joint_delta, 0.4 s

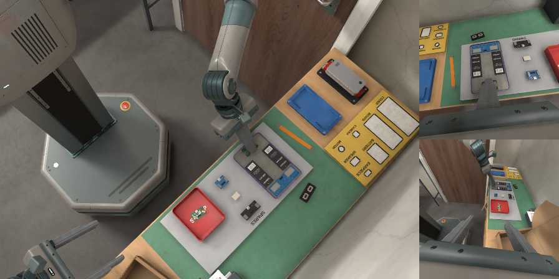R joints 30 52 -34 122 -88 70 -38, 488 -150 200, 5 74 -67, 100 -8 0, 90. L joints 27 56 -58 124 -158 73 65, 540 306 29, 53 1 -85, 1 -100 -1, 0. Torso joints 834. Base. Camera 693 -11 1179, -21 21 -96, 70 72 0

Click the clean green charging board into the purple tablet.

R500501501502500500501500 L512508501510515507500500
